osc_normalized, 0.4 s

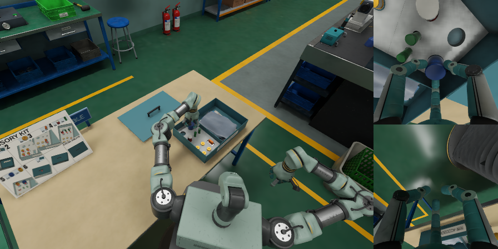R 330 -282 149, 0 0 -100, 1 100 0, 27, tips 0 -21 146, 19 11 147, -19 11 147. L 652 224 63, 4 -1 -100, -55 84 -3, 39, tips 0 27 147, 24 -13 146, -25 -15 146. Base. Camera -182 113 1062, 63 11 -77, 23 -97 5

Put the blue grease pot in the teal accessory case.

[0.000, 0.000, 0.000, 0.000, 0.000, 0.000, 0.62, 0.000, 0.000, 0.000, 0.000, 0.000, 0.000, 0.000, 0.000, 0.000, -0.001, 0.000, -0.027, 0.000, 0.000, 0.000, 0.66, 0.000, 0.000, 0.000, 0.000, 0.000, 0.000, 0.000, 0.000, 0.000, 0.000, 0.000, 0.000]
